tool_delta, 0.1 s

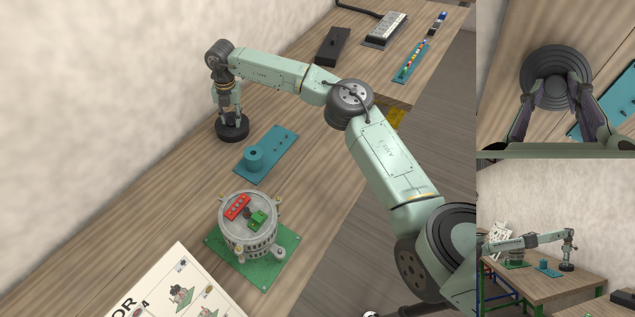R -89 644 666, 0 100 0, 99 0 -16, 38. Base. Camera 700, -8 79 60, 100 10 0

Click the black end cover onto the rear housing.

R500500487500500500462 B500500500
